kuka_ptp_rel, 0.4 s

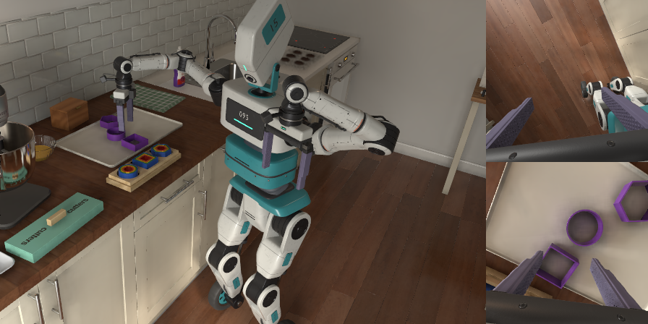R joints 65 102 -60 102 97 -95 52, 308 -556 95, 0 1 -100, -77 -64 0, 90. L joints 165 65 -127 105 -54 115 -142, 320 361 311, 0 0 -100, 0 -100 0, 128. Torso joints 380. Base. Camera 1234 1130 1017, -61 -62 -50, -74 66 8

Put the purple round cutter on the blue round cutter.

R: PTP_REL {A1 -2.42, A2 -3.62, A3 -1.32, A4 -13.88, A5 -2.17, A6 2.77, A7 -8.11}
L: PTP_REL {A1 0.03, A2 0.06, A3 0.00, A4 0.02, A5 -0.01, A6 0.03, A7 -0.01}
